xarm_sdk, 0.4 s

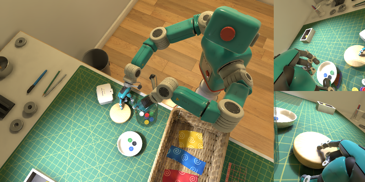R 470 37 29, -8 58 -81, 96 26 9, 30, tips 10 4 82, 16 63 83, 4 24 47, -6 22 45, -13 23 41. L 416 131 221, 5 -21 -98, -97 -24 0, 18, tips 10 -12 72, 11 -50 73, 4 -29 49, -6 -26 44, -14 -26 39. Camera 476 458 1060, -6 -42 -91, -97 25 -5
right.set_servo_cartesian([469.9, 37.2, 29.3, 173.4, -35.6, 108.9])
right.set_gripper_position(397)
right.move_thumb(10.1, 3.9, 82.0)
right.move_index(15.6, 63.0, 82.5)
right.move_middle(3.9, 23.8, 47.4)
right.move_ring(-6.4, 21.6, 44.5)
right.move_little(-13.2, 22.7, 40.9)
left.set_servo_cartesian([415.6, 131.3, 220.7, 179.9, -12.3, -75.9])
left.set_gripper_position(237)
left.move_thumb(10.4, -11.9, 72.1)
left.move_index(10.6, -50.2, 72.9)
left.move_middle(3.8, -28.8, 48.8)
left.move_ring(-6.5, -26.2, 43.9)
left.move_little(-13.9, -25.5, 39.2)

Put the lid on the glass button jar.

right.set_servo_cartesian([439.8, -10.5, 27.8, 174.2, -35.5, 108.5])
right.set_gripper_position(186)
right.move_thumb(10.0, 4.0, 82.0)
right.move_index(10.3, 52.6, 83.2)
right.move_middle(3.9, 23.7, 47.4)
right.move_ring(-6.6, 21.4, 44.1)
right.move_little(-12.6, 22.8, 41.2)
left.set_servo_cartesian([414.6, 131.0, 221.2, 180.0, -12.2, -75.9])
left.set_gripper_position(236)
left.move_thumb(10.4, -12.4, 72.1)
left.move_index(10.6, -50.3, 72.9)
left.move_middle(3.8, -28.8, 48.9)
left.move_ring(-6.5, -26.2, 44.1)
left.move_little(-13.7, -25.5, 39.8)
